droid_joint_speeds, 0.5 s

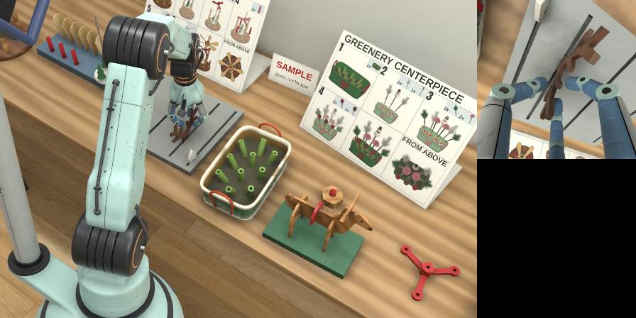R joints -21 23 103 -5 46 -65, 434 171 72, -1 0 -100, 1 100 0, 30, tips 0 -23 147, 20 11 146, -20 12 146. Torso joints 220. Base. Camera -354 -501 1161, 53 34 -78, 55 -84 0

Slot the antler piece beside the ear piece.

[0.00, 0.03, 0.01, 0.00, -0.04, 0.00, 0.83, 0.000, 0.010, 0.000, -0.008, -0.004, 0.000, 0.008, -0.004, 0.000, 0.000, 0.000, 0.000, 0.000]
